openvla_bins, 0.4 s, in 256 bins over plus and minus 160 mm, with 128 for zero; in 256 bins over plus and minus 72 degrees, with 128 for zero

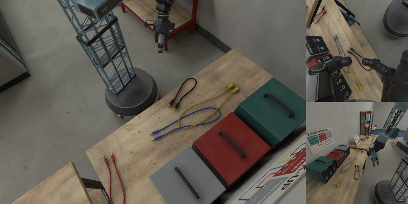R 43 -300 1044, -6 81 59, 7 -59 81, 26, tips 0 -26 158, 30 125 157, 0 23 160, -30 125 157. Base. Camera 1952, -11 -46 -88

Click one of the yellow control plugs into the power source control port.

173 112 137 143 174 145 43 128 128 128 128 128 128 128 128 128 128 128 128 128 128 128
